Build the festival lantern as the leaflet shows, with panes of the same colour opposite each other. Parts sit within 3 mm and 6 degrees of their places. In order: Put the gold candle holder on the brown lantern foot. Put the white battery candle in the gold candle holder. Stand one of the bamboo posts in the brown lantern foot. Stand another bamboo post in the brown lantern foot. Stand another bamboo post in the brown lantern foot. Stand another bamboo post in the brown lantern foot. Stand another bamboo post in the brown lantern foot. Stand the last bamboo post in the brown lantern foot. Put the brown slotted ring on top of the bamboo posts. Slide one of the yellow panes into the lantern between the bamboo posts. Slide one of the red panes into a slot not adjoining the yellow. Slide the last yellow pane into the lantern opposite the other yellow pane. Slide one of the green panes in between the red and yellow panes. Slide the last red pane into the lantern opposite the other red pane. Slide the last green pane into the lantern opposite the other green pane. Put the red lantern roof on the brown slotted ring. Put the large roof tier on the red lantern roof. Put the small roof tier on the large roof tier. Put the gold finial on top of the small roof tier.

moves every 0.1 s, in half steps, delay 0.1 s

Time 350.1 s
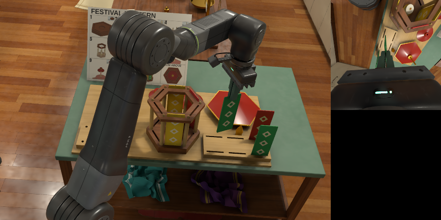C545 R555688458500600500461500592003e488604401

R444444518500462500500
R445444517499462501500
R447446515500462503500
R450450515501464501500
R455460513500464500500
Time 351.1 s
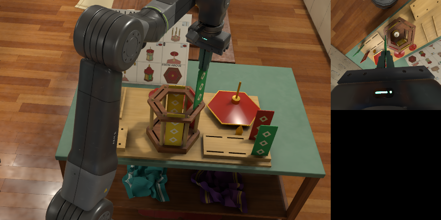C545 R532669466500600500416500555003e473598395

R492516500
R497512500
R499506499
hold
hold
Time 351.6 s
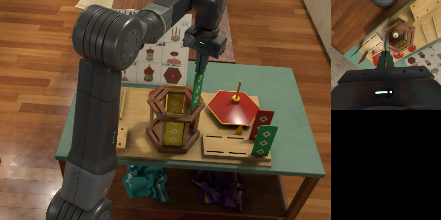C545 R530673466500600500416500554003e473598395

hold
hold
hold
R500500497
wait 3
R499504496
R500512494500498500500
R499520496
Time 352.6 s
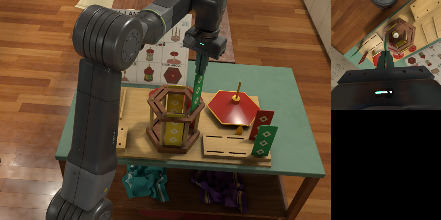C545 R530674466500600500416500554003e473598395

R499522499
R499514499
hold
hold
R499508499
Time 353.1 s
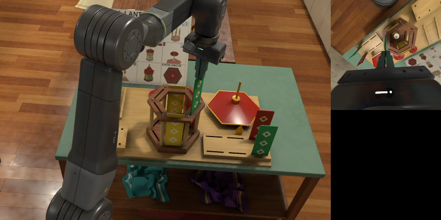C545 R530678466500600500416500554003e473598396

R499522499
R499540499
R497554497
R497564497
R497570497
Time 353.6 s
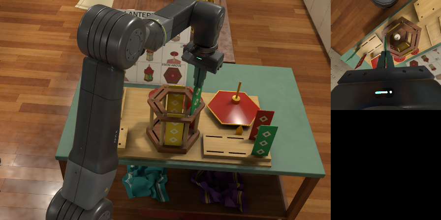C545 R530688466500600499416500554003e474599398

R500574497
R500572497
R499564499
R497554497
R497542497
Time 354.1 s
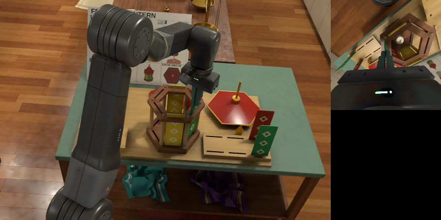C545 R530706466500600499416500554003e478602404

R499532499
R499520499
R499512499
hold
hold
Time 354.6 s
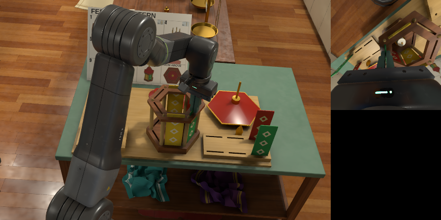C545 R530713466500600500416500554003e479604407

hold
hold
R499500499500500500517
hold
hold
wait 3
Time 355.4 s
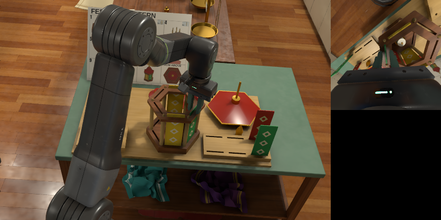C545 R530713466500600500416500554020e479604407

hold
hold
R500488497500502500500
R500476497500504500500
R503460497500512500500
R510450496500520500514
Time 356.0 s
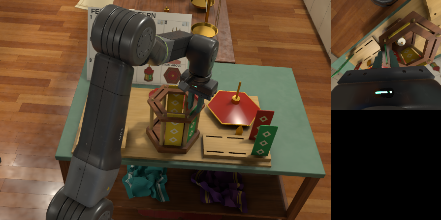C545 R530711465500600499416500555020e479603406

R523448493500526500500
R536456489500532500500
R553472488500536500500
R570488486500536500500
R586500488500536500500
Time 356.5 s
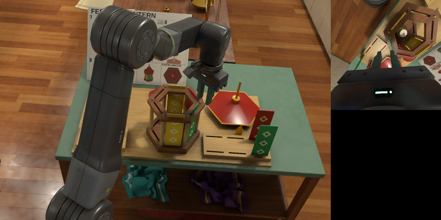C545 R538700464500600500433500574034e481602403

R591508491500538500500
R592512498501540499500
R590512505501538499500
R590510511500538500500
R590512514499538499500
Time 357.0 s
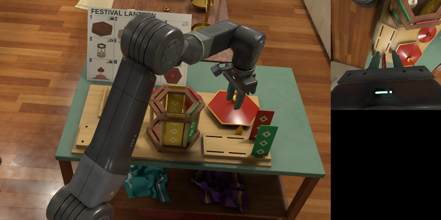C545 R562702463500600500463500593034e495610409

R587514514500540497500
R580514515501538499500
R570516513501532499500
R559522512500526500500
R543526510500516500500
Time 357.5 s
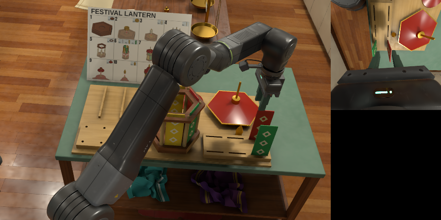C545 R585706467499600500496500600034e510624416

R527526506500508497500
R513518502500502497500
R503512500
hold
R499502499
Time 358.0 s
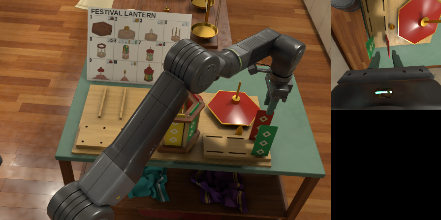C545 R592712469500600500504500600034e516632420

hold
hold
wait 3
R496498501
hold
hold
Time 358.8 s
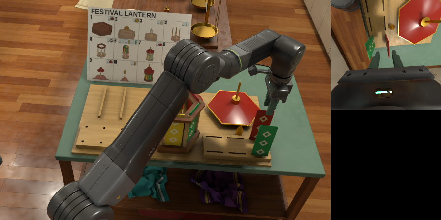C545 R592712469500600500504500600034e516632420

hold
R496508498
R496520498
R496526501500502500500
R497524503500502500466
R497516500
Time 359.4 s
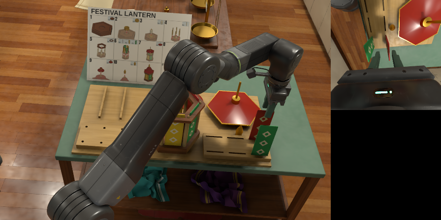C545 R592716469500600500505500600034e517632420

R499506499
R499500499
hold
hold
hold
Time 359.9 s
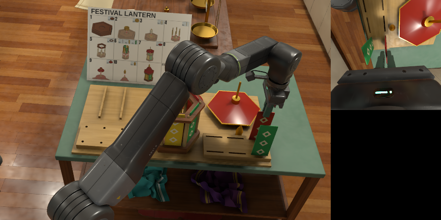C545 R592719469500600500505500600003e517633421

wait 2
R497488500
R497476500
R497456500500504500500
R497438500500508500500
R497420500500512500500
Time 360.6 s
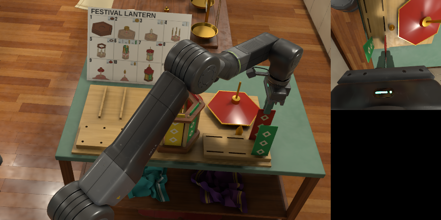C545 R592714469500600500506500600003e516632420

R496408498500518500500
R490400498500524500500
R480398499500526500500
R462404499500528500500
R444414497500530500500
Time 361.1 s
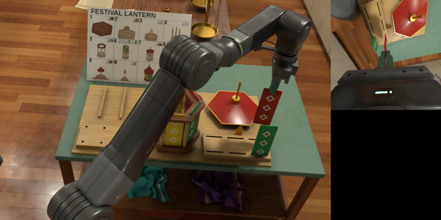C545 R590690469500600500524500597003e513627417

R424432498500530500500
R408446499500530500500
R397462498500528500500
R394470498500526500500
R393474497500524500500
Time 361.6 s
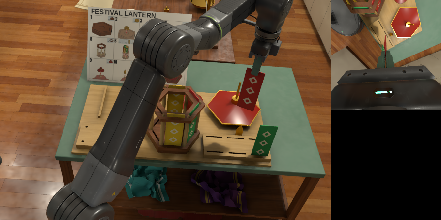C545 R570673469500600500549500587003e497612410

R393474497500524500500
R391474498500526500500
R391476498500526503500
R393476497500526503500
R394476498500526500500
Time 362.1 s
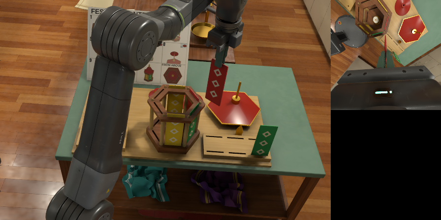C545 R541667468500600500568500573003e479601400

R394476498500526500500
R394478498500526500500
R400488496501524501500
R408502496501522501500
R427520496500518503500
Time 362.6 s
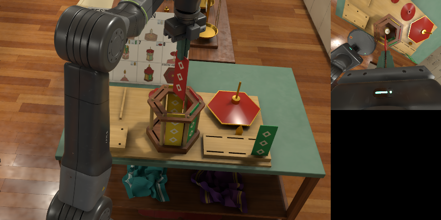C545 R513662468501600500584499555003e465595389

R445534498499514501500
R467542500
R483540499
R495528497
R499514499
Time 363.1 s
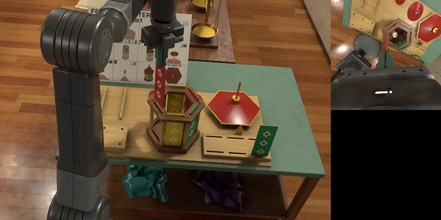C545 R500671468500600499589500546003e461594386

R499506499
hold
hold
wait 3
R503500497
hold
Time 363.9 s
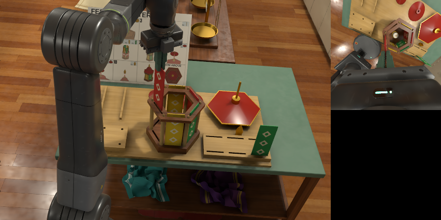C545 R500673468500600500589500546003e461594386

hold
hold
R500504497
R501512499
R501520499
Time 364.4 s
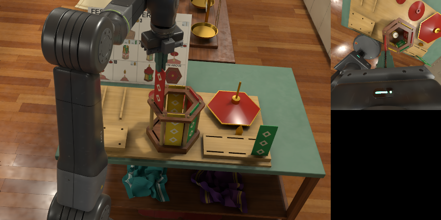C545 R501674467500600500589500546003e461594386

R500524497
R500516497
hold
hold
hold
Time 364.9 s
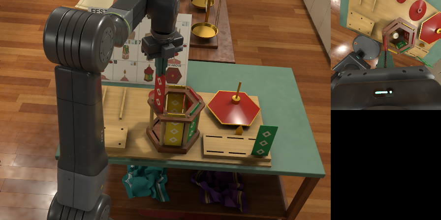C545 R501678468500600500589500546003e462594388

R499508499
R499520499
R499540499
R500554497
R500566497
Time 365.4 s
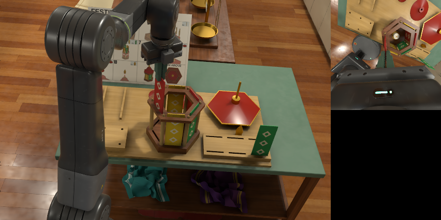C545 R501684468500600499589500546003e462595389

R499572499
R499574499
R499572499
R500564497
R500554497
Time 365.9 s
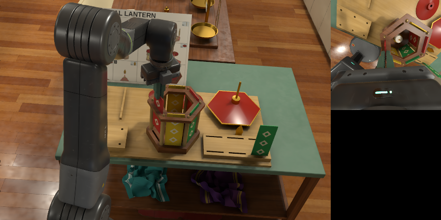C545 R501703468500600499589500546003e464597396

R500542497
R499532499
R499520499
R499512499
R500506497
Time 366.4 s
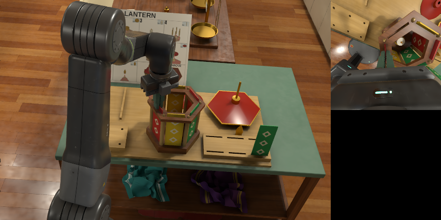C545 R501713468500600500589500546003e466599402

hold
hold
R499500499500500500517
hold
hold
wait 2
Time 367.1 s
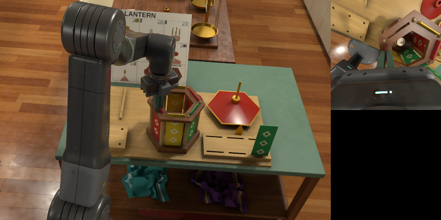C545 R500713468500600500589500546020e466599402

hold
hold
hold
R500488497
R500476497500498500500
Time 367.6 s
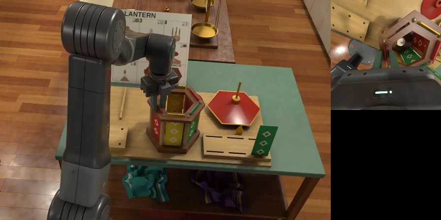C545 R500713468500600500589500546020e466599402

R503454497500492500500
R509436498501484499514
R522428494501478499500
R536432492500472500500
R556450488499470501500
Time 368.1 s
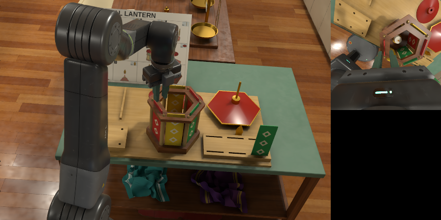C545 R503701467500600500583499555020e465597395

R575470485500468500500
R590490481500468500500
R599504482500470500500
R603514481500472500500
R603516481499472499500
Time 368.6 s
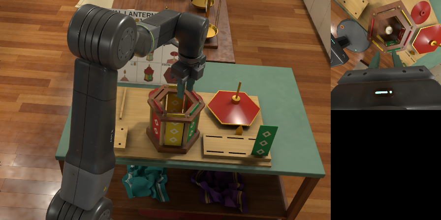C545 R523694463500600500564500577034e472598396

R603516478499470499500
R602516479500470500500
R603518481501472499500
R603518481501472499500
R603516478499472499500
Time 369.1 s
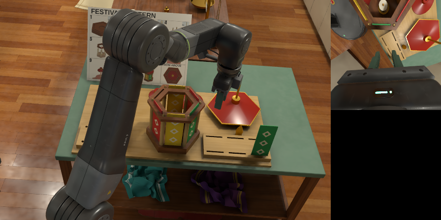C545 R551699459499600500542500591034e487604403

R602516479499472499500
R600520480501470499500
R597522480501470499500
R586524482500474497500
R570526486499480499500
